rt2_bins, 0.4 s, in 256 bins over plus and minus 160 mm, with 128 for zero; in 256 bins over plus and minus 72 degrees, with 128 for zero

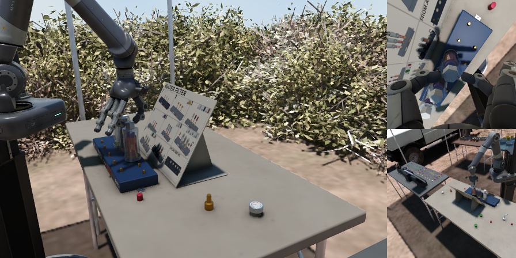R 430 143 187, 0 0 -100, -39 -92 1, 41, tips 0 -34 157, 30 117 164, 0 31 160, -30 117 163. Base. Camera 944 -846 518, -25 92 -31, 97 26 -2

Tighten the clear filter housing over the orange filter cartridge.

0 128 128 131 129 128 205 186 128 128 128 128 129 127 128 128 128 128 131 125 128 128 128
